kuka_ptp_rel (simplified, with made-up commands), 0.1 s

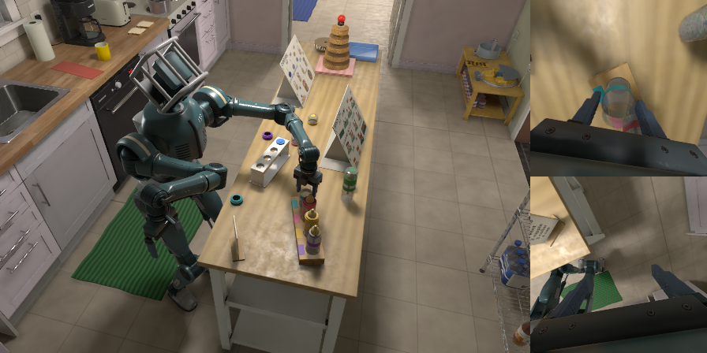R joints 85 -24 62 115 83 115 78, 350 -394 254, 0 -1 -100, 16 -99 1, 110. L joints 81 34 -82 77 -98 91 -49, 550 202 105, 0 0 -100, 100 -1 0, 61. Torso joints 372. Base. Camera 1091 -897 1297, -42 61 -67, 83 56 0

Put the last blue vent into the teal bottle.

L: PTP_REL {A1 1.51, A2 1.21, A3 0.81, A4 1.68, A5 1.10, A6 1.96, A7 0.75}
